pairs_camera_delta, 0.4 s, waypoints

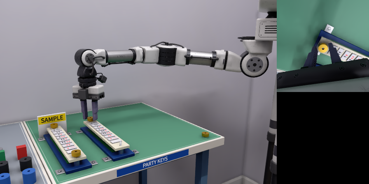R -184 93 995, 3 98 21, 93 4 -36, 32. Base. Camera 1186, -1 -98 -22

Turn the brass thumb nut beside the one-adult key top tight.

position x=+0 y=+0 z=+1 rotation rx=-1.7 ry=-54.9 rz=-11.7 | base forward=+0 left=+0 turn_left=+0.0
